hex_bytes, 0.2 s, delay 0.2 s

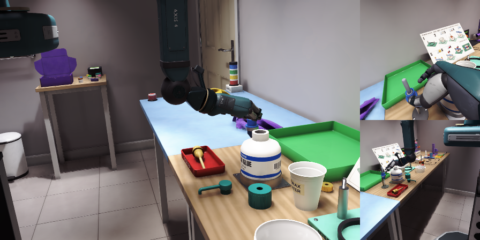R 172 266 913, 46 57 68, 83 0 -56, 26, tips 15 18 125, 15 75 126, 6 43 74. Base. Camera 414, -2 28 96, 100 7 0

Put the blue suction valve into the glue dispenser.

7F77FA87882480C7EAD7F80181E8008017CE801800800800800800800
